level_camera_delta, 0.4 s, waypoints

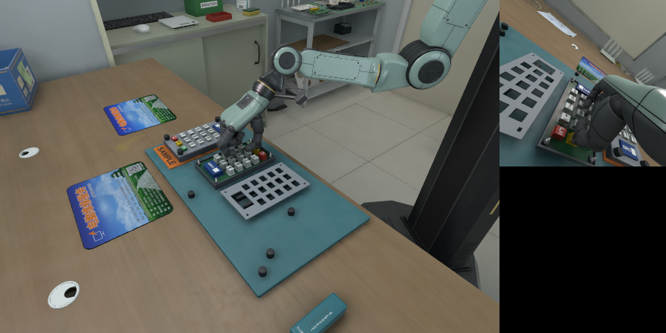R -37 486 669, -9 100 -5, -87 -10 -49, 15, tips 22 33 127, 23 81 131, 8 52 89, -14 49 79. Base. Camera 522, -2 62 78, 100 2 0

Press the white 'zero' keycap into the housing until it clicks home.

R500492498500500499502t500499502i500500500m500500500r500500500 B500500500
